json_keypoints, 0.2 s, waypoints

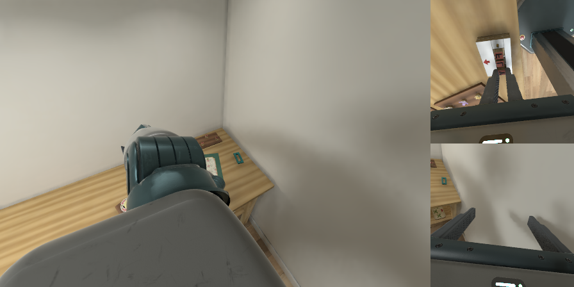R 529 -142 641, 60 57 -57, 79 -52 31, 128. L 104 362 48, -40 3 -91, -1 -100 -3, 16. Base. Head 66 46. Camera 87 74 849, 28 63 -72, 91 -41 0
{"right": {"points": [457.9, -209.8, 709.1, 470.7, -103.3, 617.6, 588.2, -180.4, 664.0]}, "left": {"points": [152.6, 357.9, 158.0, 104.0, 343.8, 47.8, 104.2, 379.7, 48.9]}, "base": [0.0, 0.0, 0.000], "head": [1.149, 0.801]}

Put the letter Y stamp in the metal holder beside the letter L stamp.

{"right": {"points": [457.7, -209.6, 709.1, 470.5, -103.1, 617.7, 588.0, -180.2, 664.2]}, "left": {"points": [157.1, 361.6, 150.6, 105.6, 352.7, 42.2, 105.7, 372.7, 42.3]}, "base": [-0.1, -0.1, 0.000], "head": [1.147, 0.800]}
